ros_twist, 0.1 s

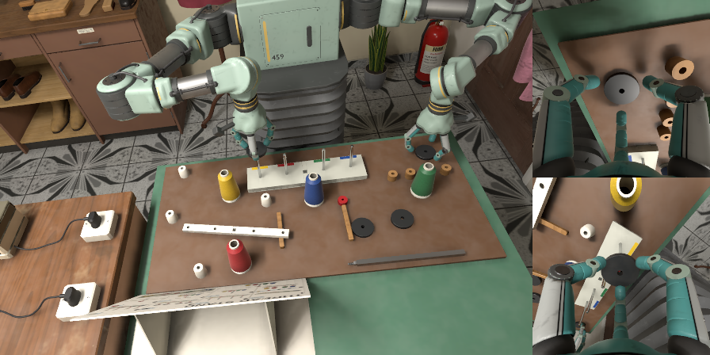R 347 -136 152, -1 0 -100, -100 1 1, 50, tips 0 -33 146, 28 16 146, -30 16 146. L 321 364 35, 0 0 -100, 93 38 -1, 70, tips 0 43 146, 37 -21 147, -37 -21 146. Base. Camera 1073 -63 878, -64 -5 -76, 6 99 -12

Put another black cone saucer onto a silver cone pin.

right_twist: {linear: {x: -0.001, y: -0.004, z: -0.038}, angular: {x: 0.00, y: 0.00, z: 0.00}}
right_gripper: {position: 0.036}
right_thumb: {thumb_x: 0.000, thumb_y: 0.000, thumb_z: 0.000}
right_index: {index_x: 0.000, index_y: 0.000, index_z: 0.000}
right_middle: {middle_x: 0.000, middle_y: 0.000, middle_z: 0.000}
left_twist: {linear: {x: 0.001, y: -0.001, z: -0.021}, angular: {x: 0.00, y: 0.00, z: 0.00}}
left_gripper: {position: 0.065}
left_thumb: {thumb_x: 0.000, thumb_y: 0.000, thumb_z: 0.000}
left_index: {index_x: -0.012, index_y: 0.006, index_z: 0.004}
left_middle: {middle_x: 0.012, middle_y: 0.008, middle_z: 0.000}
cmd_vel: {linear: {x: 0.000, y: 0.000}, angular: {z: 0.00}}
